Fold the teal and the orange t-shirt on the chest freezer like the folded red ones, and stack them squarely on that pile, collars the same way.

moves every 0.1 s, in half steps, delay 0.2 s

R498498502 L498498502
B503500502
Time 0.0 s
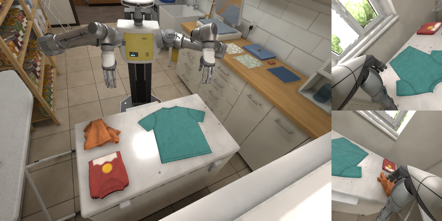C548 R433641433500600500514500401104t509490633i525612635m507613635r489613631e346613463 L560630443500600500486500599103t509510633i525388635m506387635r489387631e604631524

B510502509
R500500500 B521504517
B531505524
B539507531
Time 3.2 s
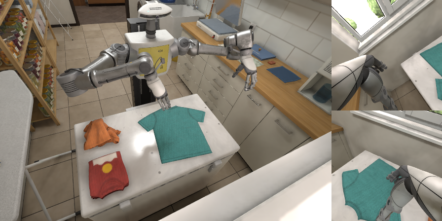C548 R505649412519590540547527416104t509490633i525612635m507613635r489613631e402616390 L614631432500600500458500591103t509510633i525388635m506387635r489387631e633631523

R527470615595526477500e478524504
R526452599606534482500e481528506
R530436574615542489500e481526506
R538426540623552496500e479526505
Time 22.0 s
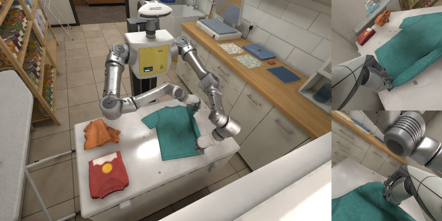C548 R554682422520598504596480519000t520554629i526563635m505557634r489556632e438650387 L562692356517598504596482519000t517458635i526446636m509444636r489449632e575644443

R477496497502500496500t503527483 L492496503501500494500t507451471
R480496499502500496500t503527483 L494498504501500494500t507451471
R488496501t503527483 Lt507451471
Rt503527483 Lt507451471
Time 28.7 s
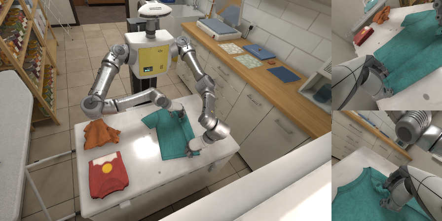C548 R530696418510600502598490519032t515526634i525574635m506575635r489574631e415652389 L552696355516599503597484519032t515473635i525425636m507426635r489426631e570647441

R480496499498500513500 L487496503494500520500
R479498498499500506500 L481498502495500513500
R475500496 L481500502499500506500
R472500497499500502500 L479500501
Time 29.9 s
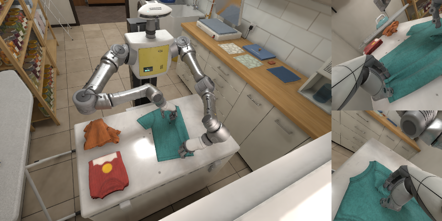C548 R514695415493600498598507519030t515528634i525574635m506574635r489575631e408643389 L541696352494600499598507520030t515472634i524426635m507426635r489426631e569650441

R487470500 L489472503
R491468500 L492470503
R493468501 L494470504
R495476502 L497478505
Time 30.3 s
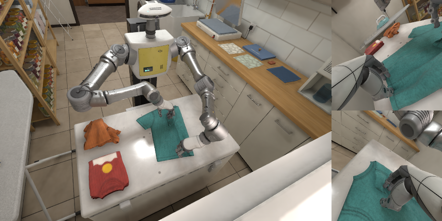C548 R510691414493600498598507519030t515528634i525574635m506574635r489575631e403638389 L537692352494600499598506520030t515472634i524426635m507426635r489426631e568648441

L500488504
hold
hold
hold
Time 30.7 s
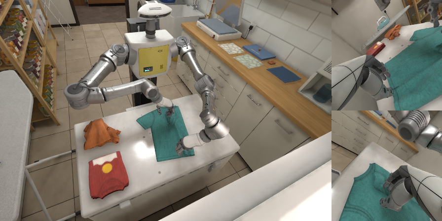C548 R509686414493600498598507519030t515528634i525574635m506574635r489575631e402635389 L537687352494600499598506520030t515472634i524426635m507426635r489426631e568646440

hold
Le505476498
Le511462497
Le508460497
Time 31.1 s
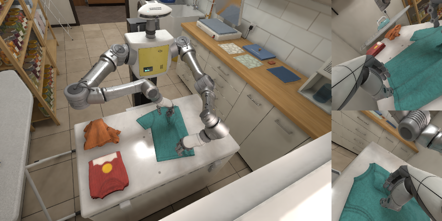C548 R509686413493600498598507519030t515528634i525574635m506574635r489575631e402635389 L536687352493600499598507520030t515472634i524426635m507426635r489426631e568646440

Le504462497
Le498458495
Le494464495
Re503492499 Le491476495
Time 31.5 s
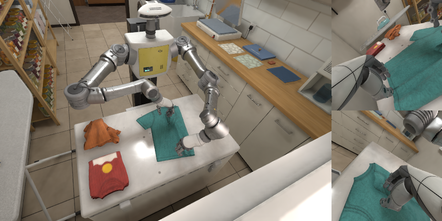C548 R509686413493600498598507519030t515528634i525574635m506574635r489575631e402635389 L537688352494600499598506520030t515472634i524426635m507426635r489426631e572639441

hold
hold
hold
R487496500 L503494517
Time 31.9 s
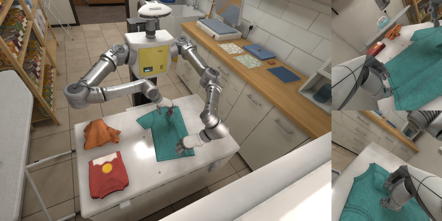C548 R509686413493600498598507519030t515528634i525574635m506574635r489575631e402633389 L537687351494600499598506520030t515472634i524426635m507426635r489426631e572633440

R472492497501500498500 L505490530499500497500
R463488497 L507486539499500497500
R458486494501500498500 L505486543501500498500
R456486489502500496500 L505486547502500496500
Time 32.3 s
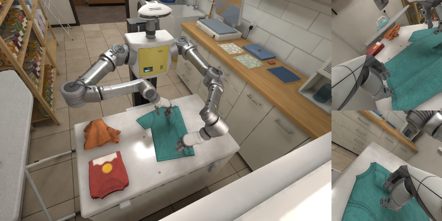C548 R505685413494600499598506519030t515528634i525574635m506574635r489575631e398632391 L537686355495600499598505520030t515472634i524426635m507426635r489426631e578633443

R455488483 L505488552502502496500
R453488483502500496500 L501488555500502496500e545486530
R454488481502500496500 L499488558502500496500e544482529
R457486478500500496500 L495490563501500498500
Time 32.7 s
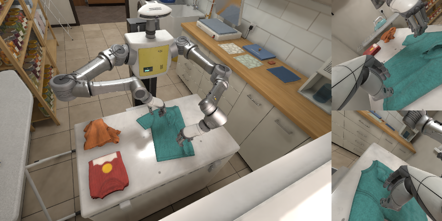C548 R495683409497600499598504519030t515528634i525574635m506574635r489575631e386628396 L538684365498600499598502519030t515472634i524426635m507426635r489426631e590631449

R462490474 L490494567
R467492467501500498500 L489494571
R474492464 L487494574e538490535
R477494452 L484494575502500501500e533486533
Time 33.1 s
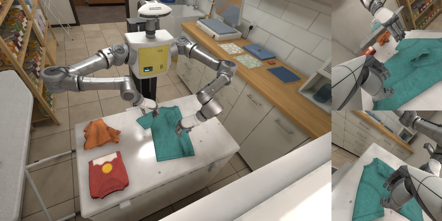C548 R485680404500600500598500519030t515528634i525574635m506574635r489575631e375623403 L537682379500600499598500519030t515472634i524426635m507426635r489426631e601628458

R480496443 L481496573
R485496434 L479498568
R489494425 L475498561
R494496425 L462500557
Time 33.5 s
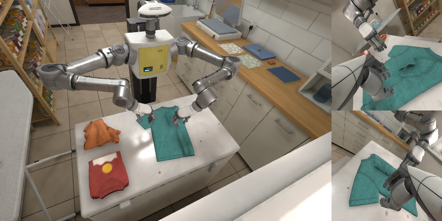C548 R481680394500600501598499520030t515528634i525574635m506574635r489575631e371621406 L533682393500600499598500519030t515472634i524426635m507426635r489426631e609625466

R498496425 L446500553e496490495
R505498428 L432502546
R512500432 L423502537
R520504434e548516468 L425504524
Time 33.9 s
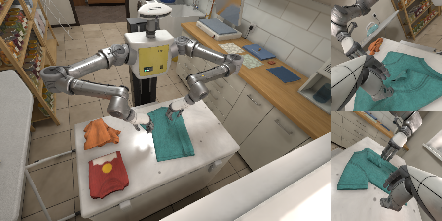C548 R479679375500600501598499519030t515528634i525574635m506574635r489575631e375623403 L523682407500600500598500520030t515472634i524426635m507426635r489426631e611623469

R528508436e552516468 L429504511
R535512441e557518468 L434506502
R536516447 L437508495
R537514454 L440510494498500504500
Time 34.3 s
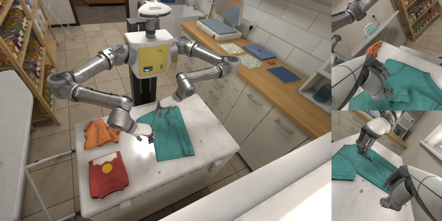C548 R484681360500600501598500520030t515528634i525574635m506574635r489575631e384626397 L506683410500600500598500519030t515472634i524426635m507426635r489426631e605622462

R538516461 L440514494
R537516472498500499500 L442514495498500504500
R535516480 L445514494e460516468
R536516487499500497500 L448516496e461514471
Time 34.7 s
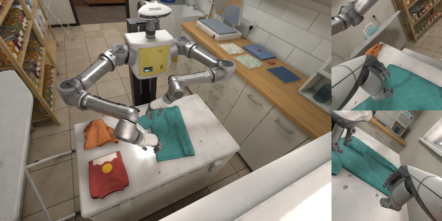C548 R492685349500600501598500520030t515528634i525574635m506574635r489575631e395631392 L493686408499600500598501519030t515472634i524426635m507426635r489426631e596625454

R539518491 L451516495499500502500e462514474
R539520495499500497500 L455516495
R538514497 L460512495498500504500
R533514501499500497500 L466510496
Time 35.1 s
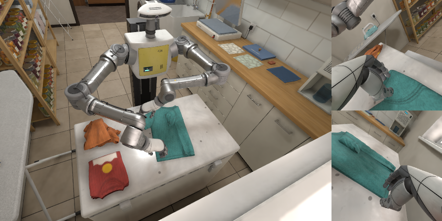C548 R500689346502600501598498520030t515528634i525574635m506574635r489575631e404634389 L481690406498600500598502519030t515472634i524426635m507426635r489426631e587628448

R528512503 L472508497
R516506504 L484504501
hold
hold
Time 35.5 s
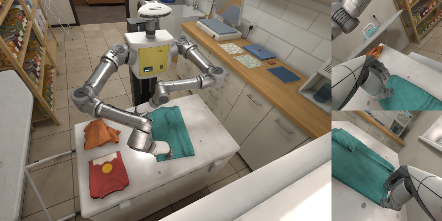C548 R507693345503600502598497520030t515528634i525574635m506574635r489575631e410637388 L474692405497600499598503519030t515472634i524426635m507426635r489426631e581631444

hold
hold
L499500502
R501502503 L499504502
R503508504498502499500 L501510503
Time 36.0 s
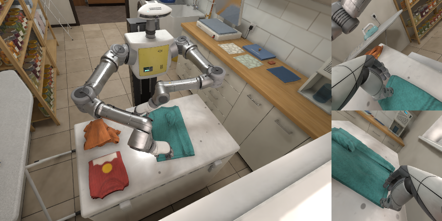C548 R507693345503600501598497520030t515528634i525574635m506574635r489575631e410637387 L474692405497600499598504519030t515472634i524426635m507426635r489426631e580631444

R505510503 L503510504
R504506502 L502508505
R503504504 L500504504
R503504504 L501502503
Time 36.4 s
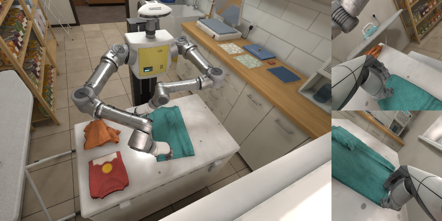C548 R507694345504600501598496519030t515528634i525574635m506574635r489575631e410638388 L474694405497600499598504519030t515472634i524426635m507426635r489426631e580633444

R501502503 L501502503
R501500503
R501500503
R500500504 L501500503
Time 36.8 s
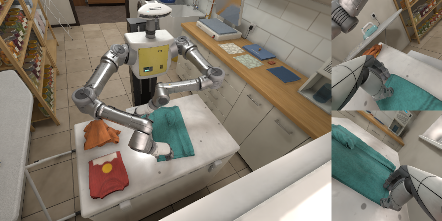C548 R507696345504600501598496519030t515528634i525574635m506574635r489575631e410639388 L474696405497600499598504519030t515472634i524426635m507426635r489426631e580634444

R500500504
R501500503 L501500503
R501500503 L501500503
R501500503
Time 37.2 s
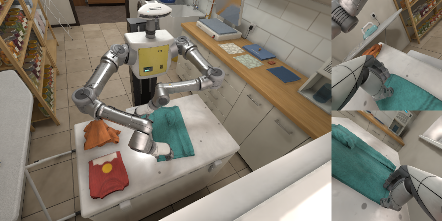C548 R507696345504600501598496519030t515528634i525574635m506574635r489575631e410639388 L474696405497600499598504519030t515472634i524426635m507426635r489426631e580634444

R501500503 L501500503
hold
hold
hold
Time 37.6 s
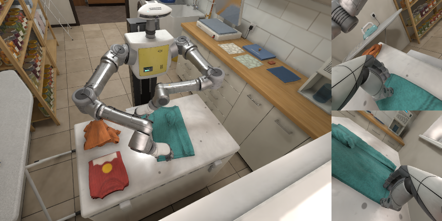C548 R507697345504600501598496519030t515528634i525574635m506574635r489575631e410640388 L474696405497600499598504519030t515472634i524426635m507426635r489426631e580634444

hold
R501500503 L501500503
R501502503 L501502503
hold
R501500503
L500500504
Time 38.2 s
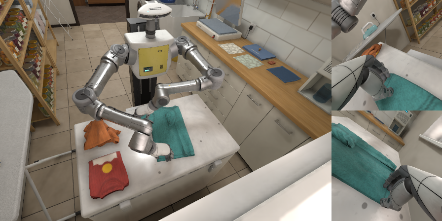C548 R507697345504600501598496519030t515528634i525574635m506574635r489575631e410640388 L474697405497600499598504519030t515472634i524426635m507426635r489426631e580634444

R501500503
R501500503 L501500503
R501500503 L501502503
hold
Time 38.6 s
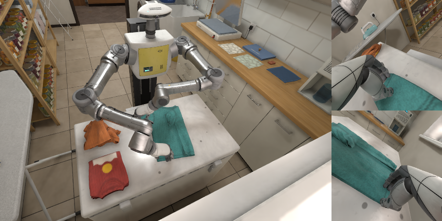C548 R507698345504600501598496519030t515528634i525574635m506574635r489575631e410640388 L474697405497600499598504519030t515472634i524426635m507426635r489426631e580635444

R501502503
L502500501
hold
L501500503
hold
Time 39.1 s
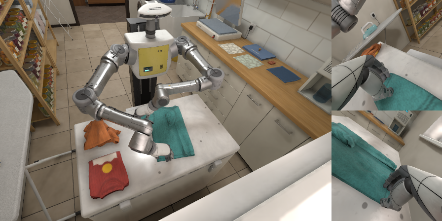C548 R507698345503600500598497519030t515528634i525574635m506574635r489575631e411640388 L474698405497600499598504519030t515472634i524426635m507426635r489426631e580635444

hold
Rt500501500i500499500m500499500r500498500 Li500502500m500502500r500502500
R503500504t501504500i500496500m500495500r500495500 L503502504t501496500i500505500m500505500r500505500
R504500505r500495500 L505504503m500505500
R509500505t501504500i500496500m500495500r500495500 L507502504i500505500m500505500r500505500
R509500505t501504500i500496500m500495500r500495500 L509502505t500497501i500505500m500505500r500505500
R507500504i500496500m500495500r500495500 L509502505502500501500t500498501i500505500m500505500r500505500
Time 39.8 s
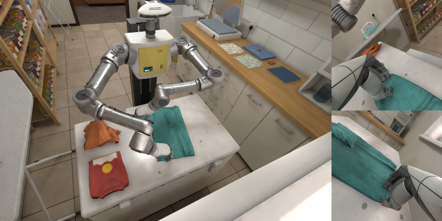C548 R508698345503600500598497519024t515530634i525571635m506570635r489570631e411640388 L474698405497600499598504519023t515470634i524430635m507430635r489430631e580635444

R507502504t501504500i500496500m500495500r500495500 L509502505t500498501i500505500m500505500r500505500
R507502504t501504500i500496500m500495500r500495500 L507504504t501496500i500505500m500505500r500505500
R509502505i500496500m500495500r500495500 L507504504t501496500i500505500m500505500r500505500
R509502505t501504500i500496500m500495500r500494500 L509502505t501496500i500506500m500505500r500505500
